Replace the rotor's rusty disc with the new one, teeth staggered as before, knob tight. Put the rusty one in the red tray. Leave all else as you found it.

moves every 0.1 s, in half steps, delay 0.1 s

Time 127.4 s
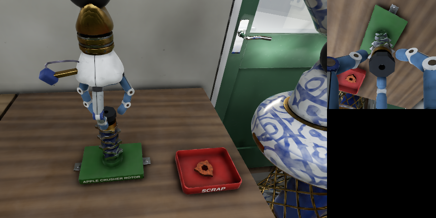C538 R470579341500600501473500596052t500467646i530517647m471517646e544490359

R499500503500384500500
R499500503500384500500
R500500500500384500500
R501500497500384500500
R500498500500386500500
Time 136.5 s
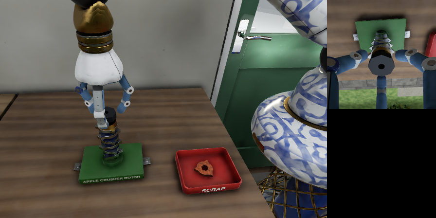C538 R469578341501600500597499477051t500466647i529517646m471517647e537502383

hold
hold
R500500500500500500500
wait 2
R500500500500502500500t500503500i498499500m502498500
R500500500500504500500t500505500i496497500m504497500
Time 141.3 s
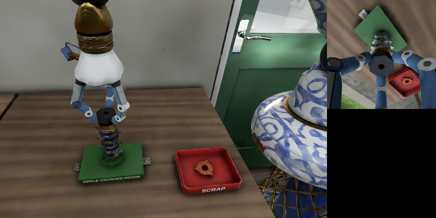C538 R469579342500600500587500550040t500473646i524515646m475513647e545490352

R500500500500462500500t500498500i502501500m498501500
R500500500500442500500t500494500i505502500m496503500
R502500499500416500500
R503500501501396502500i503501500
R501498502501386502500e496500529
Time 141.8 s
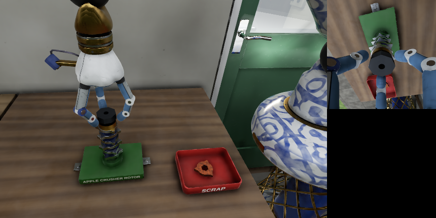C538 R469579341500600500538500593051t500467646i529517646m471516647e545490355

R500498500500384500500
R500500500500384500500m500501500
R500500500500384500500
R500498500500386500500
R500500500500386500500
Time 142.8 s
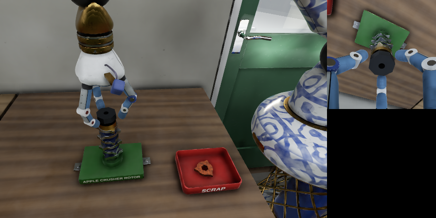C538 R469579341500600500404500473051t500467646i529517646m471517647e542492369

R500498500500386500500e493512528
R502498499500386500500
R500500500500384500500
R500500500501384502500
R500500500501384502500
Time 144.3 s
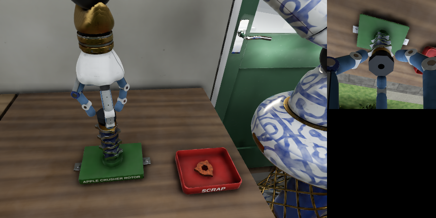C538 R469579341500600500599500487051t500467646i529517646m471517647e537503384

R500498500500502500500t500504500i496497500m505497500
R500498500500504500500
R502500499500504500500t500504500
R502500499500504500500t500504500i496498500m505497500
R500500500500506500500t500504500i496498500m505497500
R500500500500506500500t500499500i496498500m505497500
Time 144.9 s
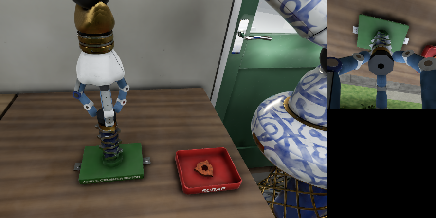C538 R470579341500600500599500484040t500471647i524514647m477514647e537502384

R501500502500510500500t500503499i496498499m504497498
R501500502500518500500t500509496i489494495m511493494
R500500500500538500500t500515494i482491491m518489490
R500500500500558500500t500513495i484492492m517489491e500496494
R500498500500584500500t500512496i484493493m516489492
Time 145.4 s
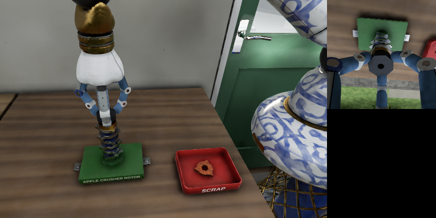C538 R470579341500600500592500461036t500473646i523512646m478514646e538501383

R500498500500604500500t500513496i483493493m517488492
R500498500500614500500t500514495i481492492m519487490
R498498501499616498500
R500498500499614498500
R501498502500614500500i481491491e505488483
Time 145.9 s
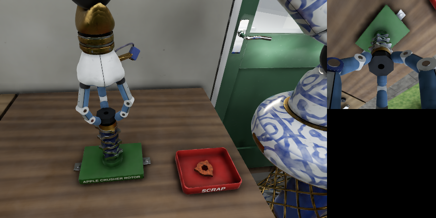C538 R470579341501600500515500401036t500474646i523513646m478514646e540496377

R501498502500616500500
R501498502500616500500
R501498502500614500500
R501498502500614500500
R501500502499616498500
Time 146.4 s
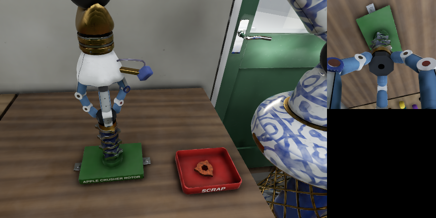C538 R469579341500600500419500442036t500474646i523513646m478514646e542493370

R501498502498616501500t500513495i480492491m518485490
R501498502500616500500
R501500502500614500500e504494482
R501500502500614500500
R501498504500616500500
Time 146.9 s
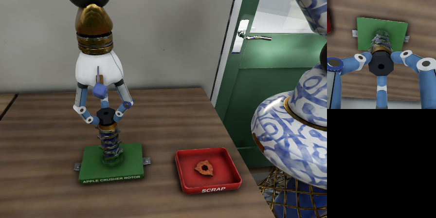C538 R469579341500600500411500546036t500474646i523513646m478513646e543491364

R501498502500616500500
R503500501500616500500
R503500501500616500500
R503500501500614500500
R503500501500614500500
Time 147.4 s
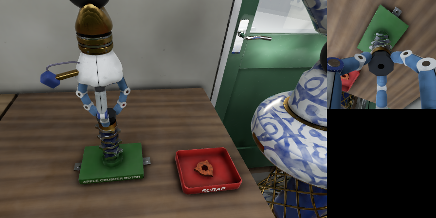C538 R469579342500600500502500600036t500474646i522513646m478513646e545490357

R503500501500614500500e504498482
R502500499500614500500
R502500499500608500500
R502500499500566500500i481493491m519487490
R500500500500522500500
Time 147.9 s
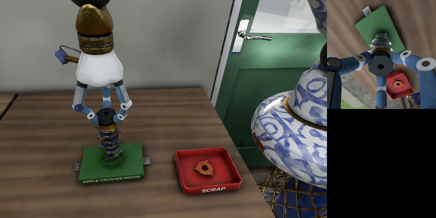C538 R469579342500600500587500550036t500473646i522513646m478513646e546490352

hold
hold
R500500500500498500500t500510496i486495494m514490493
R500498500500494500500t500504499i495498498m505496498
R500498500502488499500t500499500i501500500m500501500
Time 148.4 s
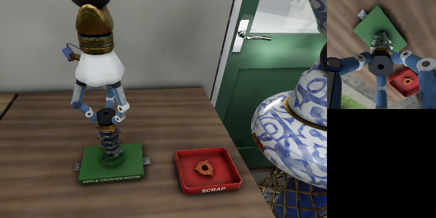C538 R469579342500600500588500547036t500473646i522513646m477513647e546490352

R502500499502482499500t500499500i501500500m499501500
R502500499500464500500t500498500i502500500m499501500
R500500500500442500500t500498500i502501500m499501500
R500500500500416500500t500495500i505503500m495503500
R502500499500398500500t500495500
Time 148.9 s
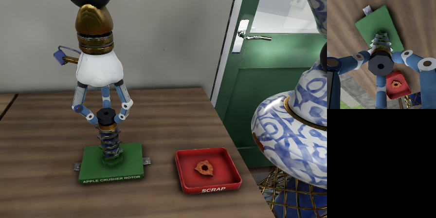C538 R469579342500600500565499576043t500470646i524514646m474514647e545490354

R500498500500390500500t500497500i504502500
R500498500500388500500e494502530
R500500500500388500500
R501500502500388500500
R500500500500388500500
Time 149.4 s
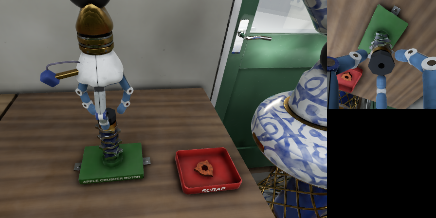C538 R469579342500600500465500594052t500466646i529517646m470517647e544490361

R500500500500388500500
R500500500500388500500
R500498500500388500500
R500498500500388500500e494510530
R500500500500388500500
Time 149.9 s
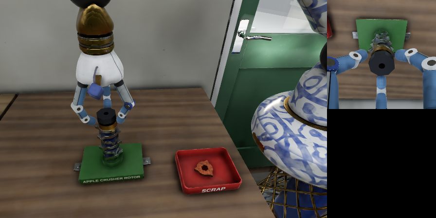C538 R469579341500600500401500513052t500466646i529517646m470517647e542492367

R500500500500388500500
R500500500500388500500
R500500500500388500500
R500500500500388500500
R500500500500388500500e493514526
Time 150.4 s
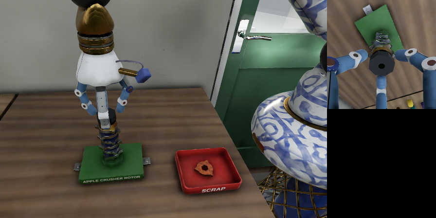C538 R469579341500600500442500419052t500466646i529517646m470517647e541495374

R500498500500388500500
R500500500502388499500
R500500500501388502500
R500500500500388500500e493520526
R503500501500390500500
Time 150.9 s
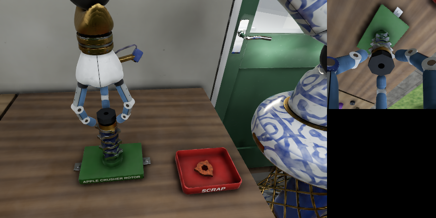C538 R469579341500600500544500410052t500466646i529517646m470517647e538499380

R500500500500390500500
R500500500501396502500
R500500500501436502500
R502500499500478500500
hold
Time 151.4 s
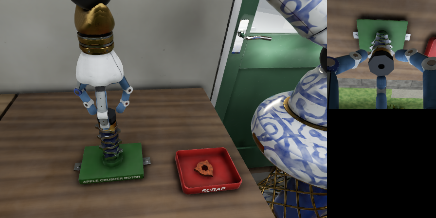C538 R469579341500600500596500471052t500466646i529517646m470517647e537502384

hold
R500500500500502500500t500502500i498499500m503499500
R500500500500504500500t500505500i496498500m505497500
R500498500500506500500
R500498500500506500500t500505500i496498500m505497500
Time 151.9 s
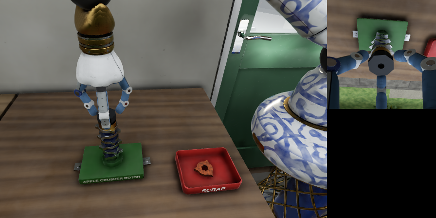C538 R469579341500600500595500469044t500470646i526515646m474515647e537502383

R500500500500504500500t500505500i496498500m505497500
R500500500500506500500t500505500i496498500m505497500
R500500500500510500500t500504499i495497499m506497498
R500500500500518500500t500514494i483490492m518489491
R500500500500538500500t500523488i471484483m529483481
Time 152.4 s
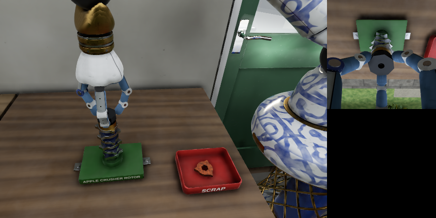C538 R469579341500600500592500460037t500473647i524513646m478514647e538501383

R500500500500558500500t500526486i468482479m532480478
R501498502500582500500t500525487i469483480m530480479e503490490
R501498502500602500500t500524488
R501498502500612500500
R500498500500612500500i470482481
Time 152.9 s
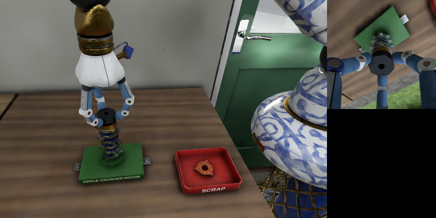C538 R469580341500600500533500406035t500475646i523514646m479514646e539498379

R500498500499612498500
R501498502498614501500
R501498502500612500500e509488484
R501498502500612500500
R500498500500612500500i469483481m529478480
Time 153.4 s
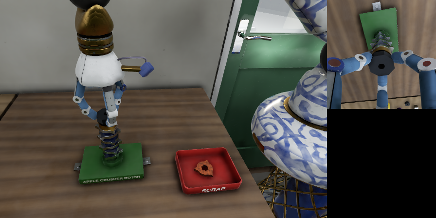C538 R469580341500600500432500426035t500475646i523513646m480514646e541494373

R500498500500612500500
R500498500498612501500
R501498502498612501500
R501498502500612500500
R500498500500614500500e504494482
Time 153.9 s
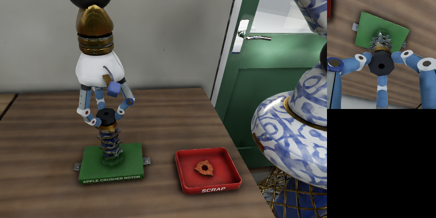C538 R469580341500600500403500524035t500475646i523513646m479514646e543492366

R500498500500614500500
R500498500500612500500
R500498500500612500500m527478480
R500498500498610501500
R500498500500590500500
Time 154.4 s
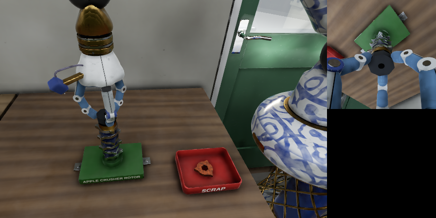C538 R469580342501600500475501597035t500474646i524512646m480514646e544490360

R500498500500566500500
R498498501501556502500i467486481m526476481
R498498501501556502500
R498498501500556500500i466487481m525475481
R498498501500556500500
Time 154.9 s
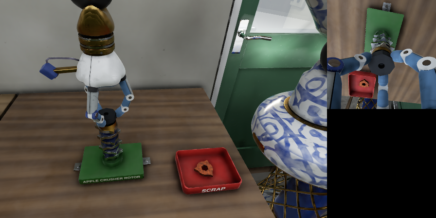C538 R470580342500600500530500595035t500474646i524511646m481515646e545490356

R498498501500556500500i466488481m524474481
R496498501500554500500
R496498501500542500500i465489480m523473480e499502498
R496498501502528499500
R497498503500522500500m523472480
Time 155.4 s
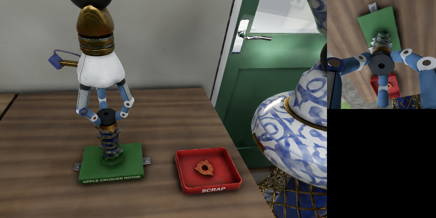C538 R470580341500600500565500576035t500475646i524511646m481515646e545490354

R497498503500522500500
R497498503500522500500t501524488i465490480m522471480
R497498503500522500500
R497498503500522500500
R497498503500520500500t501524488i464491480m522470480
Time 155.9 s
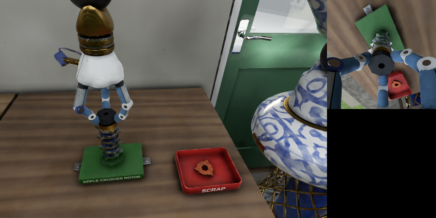C538 R470580341500600500578500563035t500475646i524511646m481515646e545490353

R497498503500520500500
R497498503502522499500t501525488m521469480
R497498503502522499500
R497500503500522500500
Rt501525487i464492480m521468479
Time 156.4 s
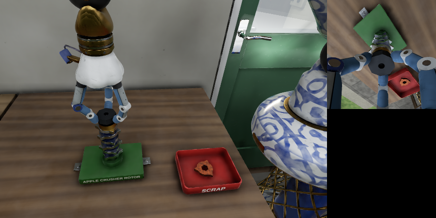C538 R470580341500600500587500549035t500475646i524511646m481515646e545490351

hold
hold
R497498503t501513495i482493492m515485491
R497496503t500500501i500499500m501500500
Rt500499500i501500500m499500500
R499496503t500498500i501501500m498499500
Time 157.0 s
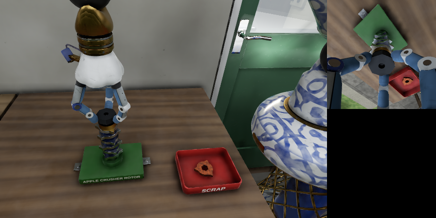C538 R469579341500600500588500547039t500473646i525512646m479518647e545490351

R501496502500502500500t500498499i501501500m499499499
R501494502t500498499i502501500m499499499
R501480502t500492500i507505500m491502499
R500462500t500486501i511508501m483505500
R501446502t500486501i512509500m483506500
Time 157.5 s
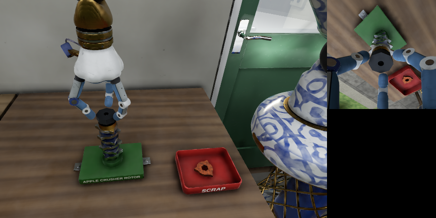C538 R469575342500600500589500546054t500465646i531516646m471519646e547489352

R503438508m490504500
R504444524t500495500m496502500
R508452540
R511458553
R513462564
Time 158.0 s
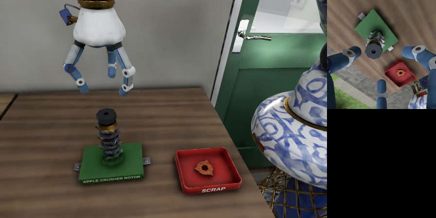C538 R471560350500600500589500547075t500455646i540522646m461523646e551484356

R514466567
R513468564
R510472552502500499500
R507480538
R505490519
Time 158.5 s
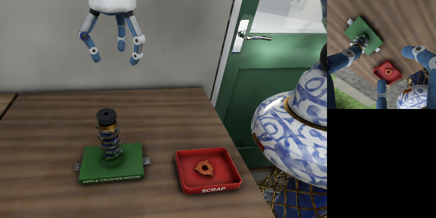C538 R474552365500600500589500546075t500455646i540522646m461523646e555480361

hold
hold
hold
hold
hold
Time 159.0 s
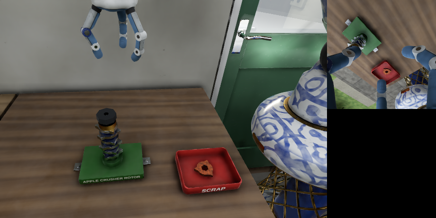C538 R474552366500600500589500546075t500455646i540522646m461523646e555480362

hold
hold
hold
hold
hold
